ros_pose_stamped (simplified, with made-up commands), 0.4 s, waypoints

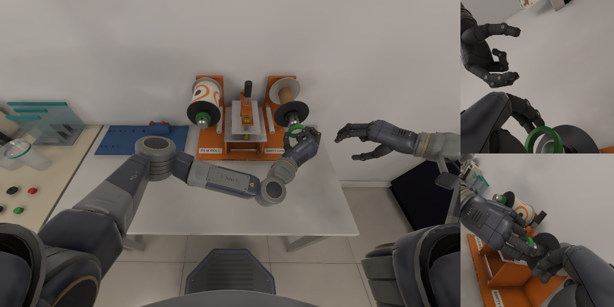R 419 -355 261, 30 36 -88, 57 67 47, 60, tips 15 9 124, 24 84 125, 6 84 125, -10 40 66, -22 39 60. L 484 -220 251, 99 -3 -10, 0 97 -26, 45, tips 16 -16 124, 24 -76 125, 6 -76 125, -10 -42 56, -22 -42 51. Base. Head 0 54. Camera 106 -3 670, 58 0 -81, 0 -100 0
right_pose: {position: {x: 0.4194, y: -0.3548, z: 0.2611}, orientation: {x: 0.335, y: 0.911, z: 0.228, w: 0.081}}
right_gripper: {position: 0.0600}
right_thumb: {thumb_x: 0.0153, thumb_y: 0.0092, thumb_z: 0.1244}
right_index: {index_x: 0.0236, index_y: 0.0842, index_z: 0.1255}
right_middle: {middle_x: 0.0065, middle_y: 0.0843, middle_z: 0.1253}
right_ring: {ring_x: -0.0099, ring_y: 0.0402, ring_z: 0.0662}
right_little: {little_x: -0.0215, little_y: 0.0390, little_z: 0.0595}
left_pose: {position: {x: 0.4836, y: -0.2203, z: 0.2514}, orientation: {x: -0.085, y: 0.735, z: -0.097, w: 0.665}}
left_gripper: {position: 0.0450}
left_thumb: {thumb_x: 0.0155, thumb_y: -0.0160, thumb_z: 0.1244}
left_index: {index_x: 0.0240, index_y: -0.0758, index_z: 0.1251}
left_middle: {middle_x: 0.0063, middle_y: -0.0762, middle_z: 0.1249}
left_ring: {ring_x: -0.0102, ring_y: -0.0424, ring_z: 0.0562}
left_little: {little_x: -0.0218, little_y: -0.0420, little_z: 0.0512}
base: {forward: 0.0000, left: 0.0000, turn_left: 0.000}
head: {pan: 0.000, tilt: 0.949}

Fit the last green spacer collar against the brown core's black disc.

right_pose: {position: {x: 0.4195, y: -0.3542, z: 0.2614}, orientation: {x: 0.334, y: 0.911, z: 0.227, w: 0.082}}
right_thumb: {thumb_x: 0.0153, thumb_y: 0.0091, thumb_z: 0.1245}
right_middle: {middle_x: 0.0064, middle_y: 0.0847, middle_z: 0.1253}
right_ring: {ring_x: -0.0099, ring_y: 0.0402, ring_z: 0.0654}
right_little: {little_x: -0.0215, little_y: 0.0390, little_z: 0.0597}
left_pose: {position: {x: 0.4905, y: -0.2189, z: 0.2511}, orientation: {x: -0.084, y: 0.738, z: -0.100, w: 0.662}}
left_gripper: {position: 0.0306}
left_thumb: {thumb_x: 0.0164, thumb_y: -0.0338, thumb_z: 0.1214}
left_index: {index_x: 0.0229, index_y: -0.0666, index_z: 0.1237}
left_middle: {middle_x: 0.0062, middle_y: -0.0669, middle_z: 0.1224}
left_ring: {ring_x: -0.0106, ring_y: -0.0419, ring_z: 0.0567}
left_little: {little_x: -0.0212, little_y: -0.0412, little_z: 0.0518}
base: {forward: 0.0001, left: 0.0000, turn_left: 0.000}
